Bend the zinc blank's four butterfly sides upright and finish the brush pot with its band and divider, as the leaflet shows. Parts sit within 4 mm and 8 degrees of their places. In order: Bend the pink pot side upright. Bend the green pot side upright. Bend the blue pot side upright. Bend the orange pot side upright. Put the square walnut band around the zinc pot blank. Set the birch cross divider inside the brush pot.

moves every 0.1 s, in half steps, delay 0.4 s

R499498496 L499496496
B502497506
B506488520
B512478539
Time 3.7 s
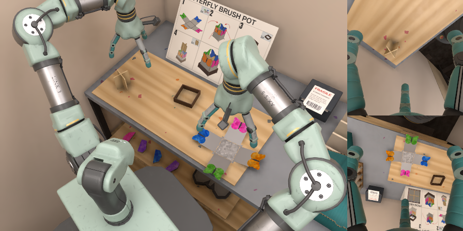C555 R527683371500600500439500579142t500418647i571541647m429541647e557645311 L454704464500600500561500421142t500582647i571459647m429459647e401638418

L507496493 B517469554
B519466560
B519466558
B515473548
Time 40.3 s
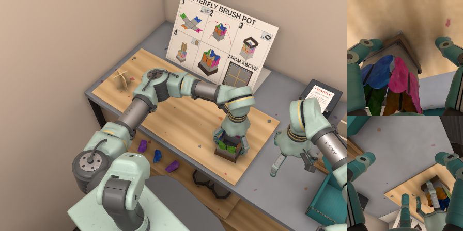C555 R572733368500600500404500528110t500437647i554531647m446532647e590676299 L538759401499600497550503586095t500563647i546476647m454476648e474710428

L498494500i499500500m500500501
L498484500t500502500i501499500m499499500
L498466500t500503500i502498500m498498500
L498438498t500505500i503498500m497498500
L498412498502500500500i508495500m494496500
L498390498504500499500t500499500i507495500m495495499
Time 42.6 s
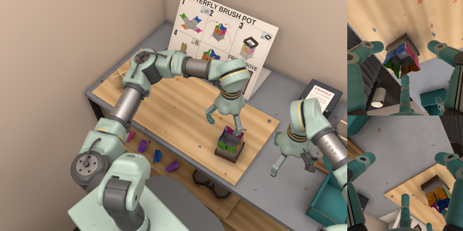C555 R572733368500600500404500528110t500437647i554531647m446532647e590676299 L530733407500600500559500581081t500550647i540477646m458476647e468690430

L381498583499540504500t500497499i495503499m505503499
L381498583499540504500t500490497i484509495m518510495
L380498585499542504500t500496499i496502499m504502499
L381498583500542502500t500488497i490506496m511506496
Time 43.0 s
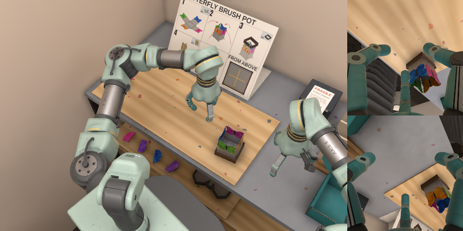C555 R572733368500600500404500528110t500437647i554531647m446532647e590676299 L511733420499600500575500566060t500540647i531482646m467481647e448689436

L381498583500542502500t500502502i508495503m492495503
L383496584500540502500
L383496584499540504500i509495503
L383496584499540504500
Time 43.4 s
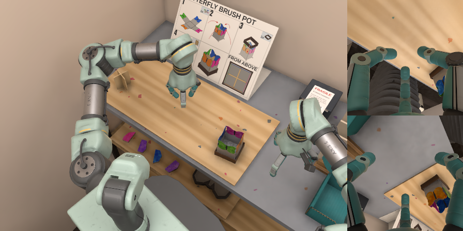C555 R572733368500600500404500528110t500437647i554531647m446532647e590676299 L490733436497600500589502546038t500530645i521488644m478487644e423687436

L381498583499542504500
L381498583499542504500
L383498584499542504500
L383500584499542504500
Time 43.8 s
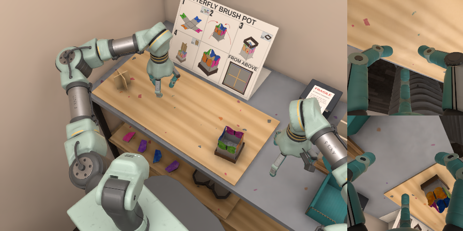C555 R572733368500600500404500528110t500437647i554531647m446532647e590676299 L474733448496600501596503528051t500534647i528483647m471483647e410687434

L385504582500540502500
L392510575500538502500
L404516567500534502500
L428522550500526502500
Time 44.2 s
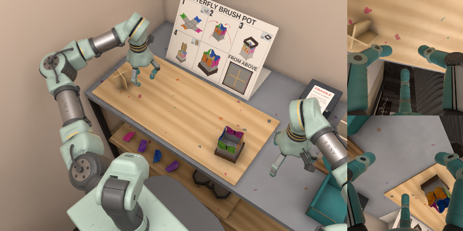C555 R572733368500600500404500528110t500437647i554531647m446532647e590676299 L455733462495600501600505506052t500534647i529483647m471483647e398688430

L451524534502518502500
L475518516
L489510504
hold
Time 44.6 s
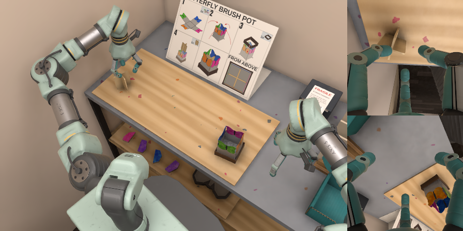C555 R572733368500600500404500528110t500437647i554531647m446532647e590676299 L438735474494600501599506486052t500534647i529483647m471483647e391690427

hold
hold
hold
hold
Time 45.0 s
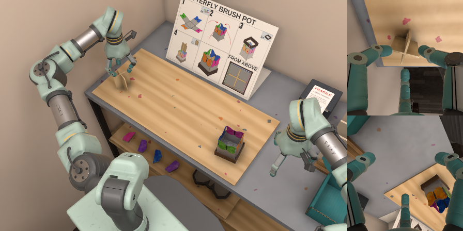C555 R572733368500600500404500528110t500437647i554531647m446532647e590676299 L434739477494600502598507480052t500534647i529483647m471483647e389691426

L501496496
L501494494
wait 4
L500510498500494500500
L502522498500488500500
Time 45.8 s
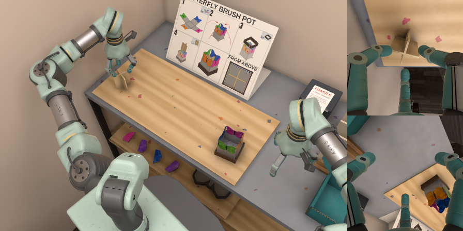C555 R572733368500600500404500528110t500437647i554531647m446532647e590676299 L434738477493600502598507480052t500534647i529483647m471483647e389691426

L502532498500488500500
L502532498500490500500
L501522496
hold
hold
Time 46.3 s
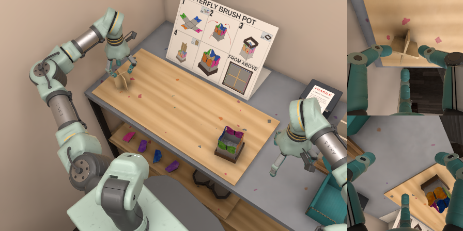C555 R572733368500600500404500528110t500437647i554531647m446532647e590676299 L434740477493600501598507482052t500534647i529483647m471483647e389692426

hold
hold
Lt500490502i493504502m507504502
Lt500491503
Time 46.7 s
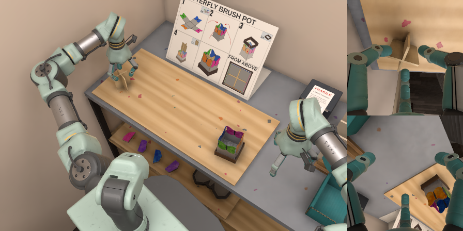C555 R572733368500600500404500528110t500437647i554531647m446532647e590676299 L434745477493600501599507487052t500534647i529483647m471483647e389693426

Lt500489502i493504502m507504502
Lt500485498i491505500m510506499
Lt500485497i490506499m511506498
Li489506498m511507498
Lm507504498
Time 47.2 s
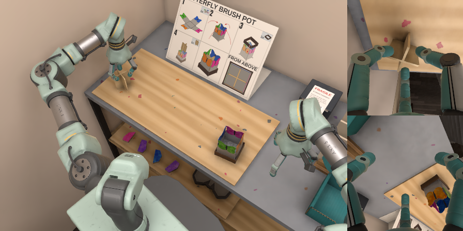C555 R572733368500600500404500528110t500437647i554531647m446532647e590676299 L434745477493600501599507487041t500527649i525485648m475485649e389693426

hold
Li495503498m505502498
Li492504497m507502497
Li490504495m509503496
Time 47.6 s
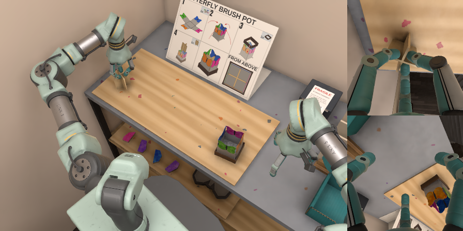C555 R572733368500600500404500528110t500437647i554531647m446532647e590676299 L434745477493600501599507487014t500511647i515491648m486492648e389693426

Li489504495m511503496
Li488502494m512502495
Li487501494m514502494
L501488496
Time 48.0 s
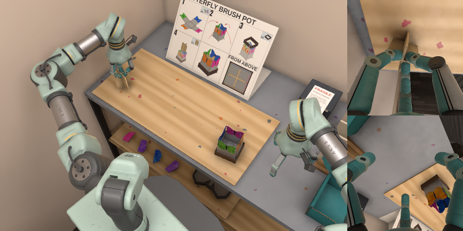C555 R572733368500600500404500528110t500437647i554531647m446532647e590676299 L434745477493600501599507487008t500510647i512494647m488494647e389693426

L500472498
L500442498
L500410498
L501386496
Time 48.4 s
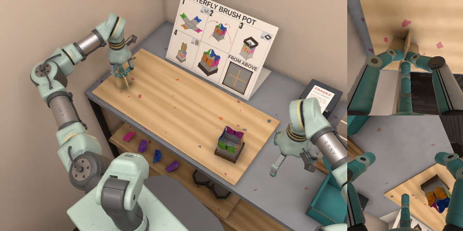C555 R572733368500600500404500528110t500437647i554531647m446532647e590676299 L434745477493600501599507487007t500510647i511496647m489495647e389693426

L501374496
L499384496
L499404496e526440501
L499434496
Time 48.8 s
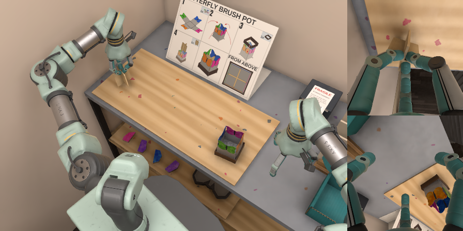C555 R572733368500600500404500528110t500437647i554531647m446532647e590676299 L434736477493600501599507487007t500510647i511496647m489495647e391689426

hold
hold
hold
hold
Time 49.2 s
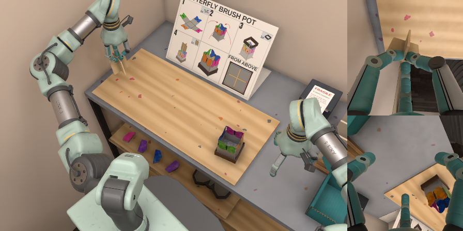C555 R572733368500600500404500528110t500437647i554531647m446532647e590676299 L434720477494600501599506487007t500510647i511496647m489495647e393683426

L513496486
L528496473500502500500
L554496451
L576496433500504500500
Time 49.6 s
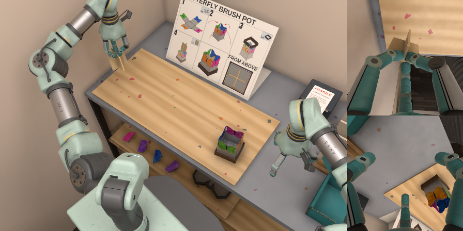C555 R572733368500600500404500528110t500437647i554531647m446532647e590676299 L434716477493600501599507487007t500510647i511496647m489495647e394680426

L595496418
L606496410500504500500
L611496405500504500500
L612496403500504500500
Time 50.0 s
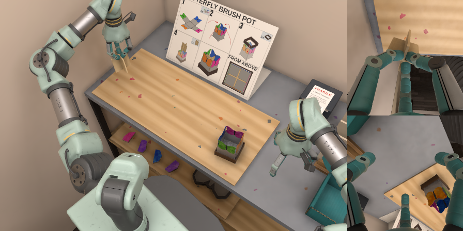C555 R572733368500600500404500528110t500437647i554531647m446532647e590676299 L441716472493600501599507486007t500510647i511496647m489495647e395680426

L612496403500504500500
L612498403500504500500
L612498403498504500500
L614498403498504498500
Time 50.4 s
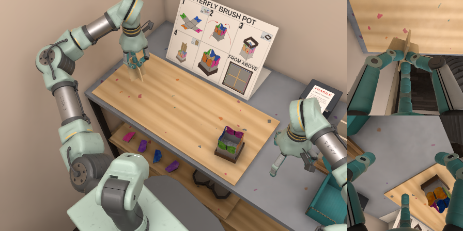C555 R572733368500600500404500528110t500437647i554531647m446532647e590676299 L456716460493600502598507484007t500510647i511496647m489495647e399679428

L614496403498504498500
L612498403
L612498403500504500500
L612498401500504500500
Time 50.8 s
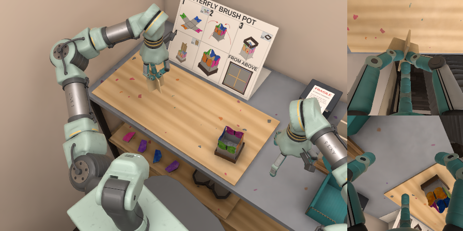C555 R572733368500600500404500528110t500437647i554531647m446532647e590676299 L474716445492600502598508482007t500510647i511496647m489495647e410677431

L614496401500506500500
L614496403
L612498403498504500500e635504485
L612498403498504498500
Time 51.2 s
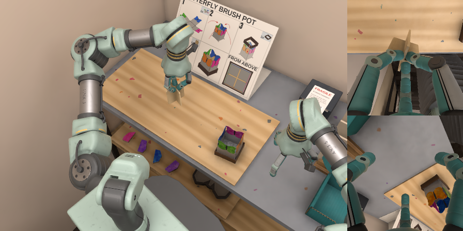C555 R572733368500600500404500528110t500437647i554531647m446532647e590676299 L494716429493600502598508479007t500510647i511496647m489495647e431675434

L612498403
L611498405500504498500
L607498408
L597500414500504500500
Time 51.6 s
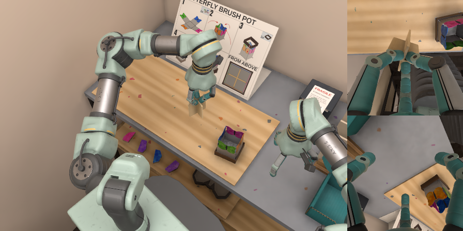C555 R572733368500600500404500528110t500437647i554531647m446532647e590676299 L512716414493600502597508477007t500510647i511496647m489495647e451674432

L573510434
L547518458
L520518479500502498500
hold
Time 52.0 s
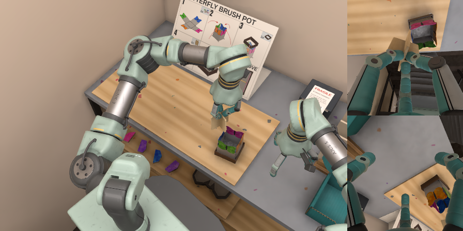C555 R572733368500600500404500528110t500437647i554531647m446532647e590676299 L528716401493600502597507475007t500510647i511496647m489495647e466674427

hold
hold
L498498498
hold
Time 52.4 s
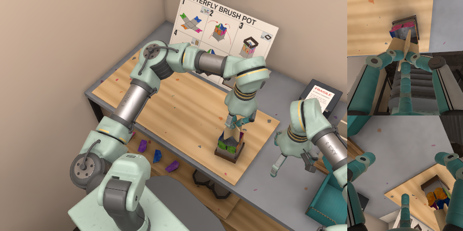C555 R573733368500600500404500528110t500437647i554531647m446532647e590676299 L536719394493600502596507474007t500510647i511496647m489495647e477675422

hold
L498498500
L496500501
hold
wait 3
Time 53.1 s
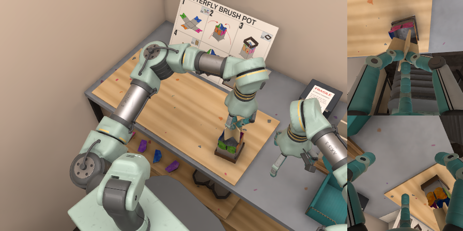C555 R572733368500600500404500528110t500437647i554531647m446532647e590676299 L536719394493600502596507474007t500510647i511496647m489495647e478675422

L498502498499496506500
L498506498500492512500
L498516498500492512500
L498522498
L498528498499498504500e510526502
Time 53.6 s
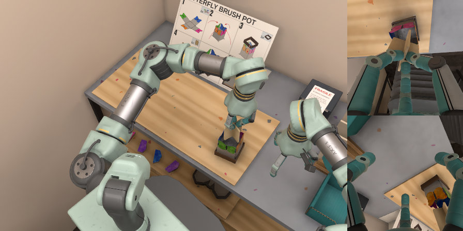C555 R572733368500600500404500528110t500437647i554531647m446532647e590676299 L536720395493600502596507474007t500510647i511496647m489495647e478676422

L498526500e505530505
L498518500
hold
hold
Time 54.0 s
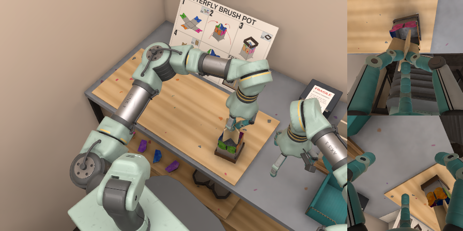C555 R573733368500600500404500528110t500437647i554531647m446532647e590676299 L536723394487599501597513478007t500510647i511496647m489495647e480677422

hold
hold
L496508497500486498500
L496520499500470498500
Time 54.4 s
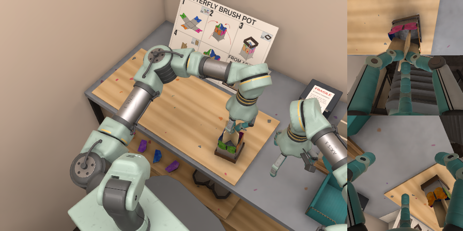C555 R572733368500600500404500528110t500437647i554531647m446532647e590676299 L536725395487599501597513478007t500510647i511496647m489495647e480680422

L496540501500450498500
L496556501500438498500
L498570502500434498500
L498578502500438498500
L498572502500452498500
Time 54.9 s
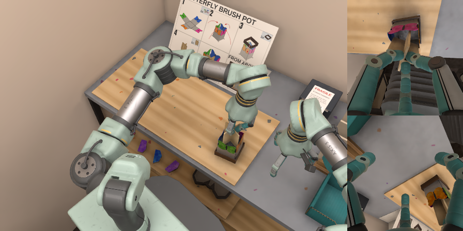C555 R572733368500600500404500528110t500437647i554531647m446532647e590676299 L535728395488599499599512490007t500510647i511496647m489495647e480683423

L498558500500470500500i498496500m501501499
L498536500500484500500i497493500
Li495491500m501503498
Li493491499m503505497
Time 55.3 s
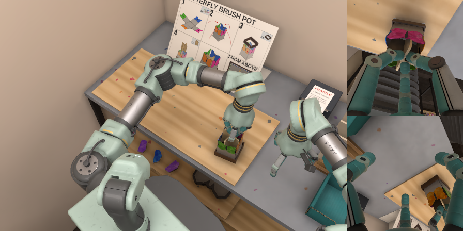C555 R572733368500600500404500528110t500437647i554531647m446532647e590676299 L535738395489599496597511520007t500510647i511497646m490493647e479692425

Lt500503502i492493499m506505496
Lt500505502i491495498m508505495
hold
hold
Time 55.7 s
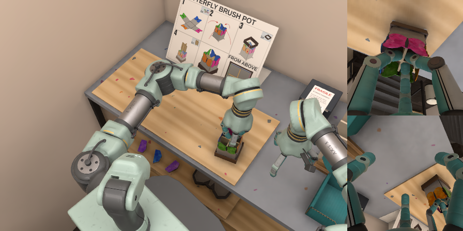C555 R572733368500600500404500528110t500437647i554531647m446532647e590676299 L535744395490599495595511530008t500508646i511493647m487494647e478699426

Lt500501500i501503500m501498501
L498498498t500499500i501500500m500499500
L498494498t500501500i502499500m499499500
L498490500t500503500i502498500m498498500
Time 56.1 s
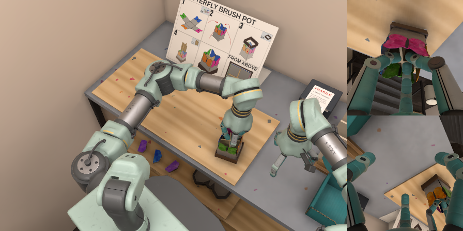C555 R572733368500600500404500528110t500437647i554531647m446532647e590676299 L535744395491599495595510530008t500510647i509489647m487497646e478699426

L498480500t500505500i504497500m497497500
L498470500m497497500
L498454498t500504501i503497500e507478495
L498440498t500503500i501501500m501499500e507466493
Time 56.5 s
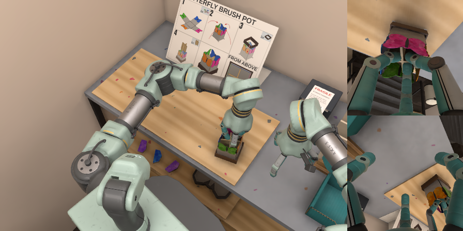C555 R573733368500600500404500528110t500437647i554531647m446532647e590676299 L535744395490599495595511530010t500509646i510489647m485497646e478698426

L498428498i500503499m503499500
L498422498i500504499m503499500
L498418498i500503499m502499500
L496420497i500502500
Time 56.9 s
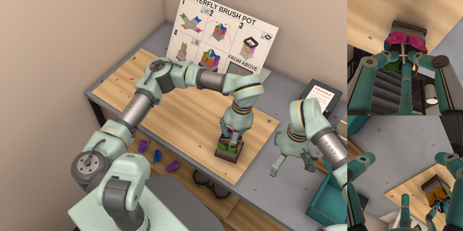C555 R572733368500600500404500528110t500437647i554531647m446532647e590676299 L535739395490599495595511530018t500514647i514487647m483494646e478696426

L498440498
Li500501500
hold
L498496500
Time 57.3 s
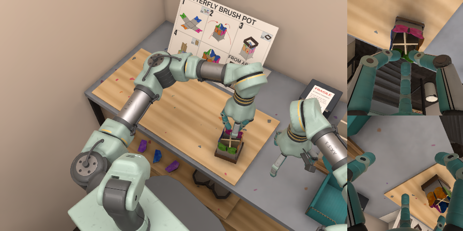C555 R572733368500600500404500528110t500437647i554531647m446532647e590676299 L536726395490599495595511530016t500516646i514491647m486493646e479686424

hold
hold
L496510509501502496500t500509500i508496500m492495500
L494524519501504494500t500511500i509495500m491494500
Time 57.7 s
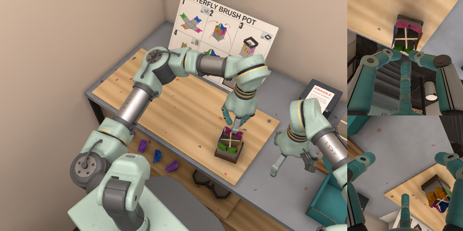C555 R572733368500600500404500528110t500437647i554531647m446532647e590676299 L535722395490599495595511530016t500516646i514492647m486492646e479682424

L492540531503506493500
L491548539504508491500
L490552543506510489500i502499500
L490554543506510489500
L491554539506508491500
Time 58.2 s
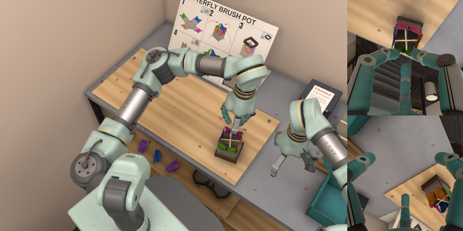C555 R572733368500600500404500528110t500437647i554531647m446532647e590676299 L535723396491599495595510529029t500523646i519489647m481489646e478683424

L494554531503506493500
L496550522503504494500
L498546512
L497540504e497542504
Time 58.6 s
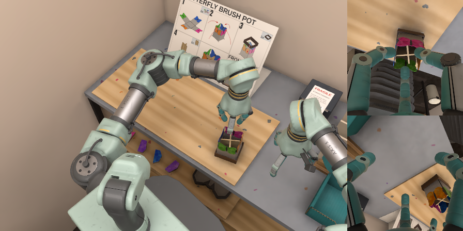C555 R572733368500600500404500528110t500437647i554531647m446532647e590676299 L534733404497600498597503524037t500527646i523487647m477487646e471691429

L498536498e502536500
L501524496
L505512495
L509502496
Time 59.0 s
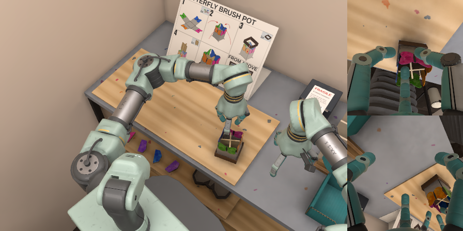C555 R572733368500600500404500528110t500437647i554531647m446532647e590676299 L534740407500600500598500522038t500527646i523487647m477487646e469695430

L509498494
L509498494
L507498495
hold
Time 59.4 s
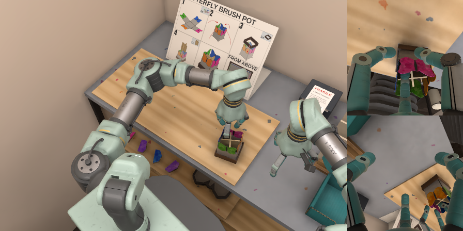C555 R572733368500600500404500528110t500437647i554531647m446532647e590676299 L534745407500600500598500522038t500527646i523487647m477487646e470700430

L503496496m499501500
L498494498
L494494499m498501501
hold
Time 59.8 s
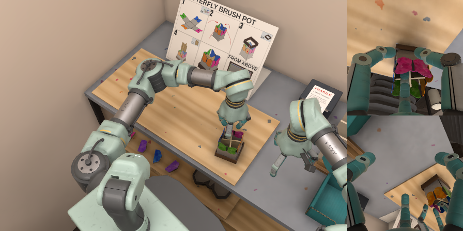C555 R572733368500600500404500528110t500437647i554531647m446532647e590676299 L536745407500600500598500522037t500527646i523487647m477486646e471700430

hold
L496496499m501500500
hold
hold
